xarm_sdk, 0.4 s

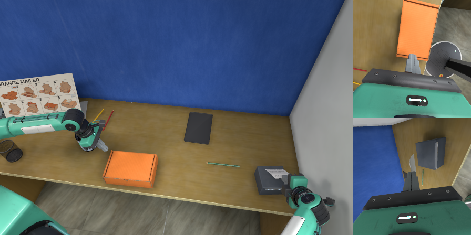R 660 -673 215, 72 31 -61, -56 -25 -79, 0. L 516 84 184, 11 -35 -93, -96 -29 0, 0. Base. Camera 107 -496 1094, 58 29 -76, 41 -91 -4
right.set_servo_cartesian([659.7, -673.0, 215.2, -127.9, -0.1, -66.5])
right.set_gripper_position(0)
left.set_servo_cartesian([516.3, 84.1, 184.3, -179.8, -21.6, -73.3])
left.set_gripper_position(0)
base.move(0.0, 0.0, 0.0)

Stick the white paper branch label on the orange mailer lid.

right.set_servo_cartesian([632.7, -582.3, 230.3, -127.3, 0.0, -67.1])
right.set_gripper_position(1)
left.set_servo_cartesian([515.4, 84.8, 184.9, -179.8, -21.6, -73.3])
left.set_gripper_position(2)
base.move(0.1, 0.0, 0.0)
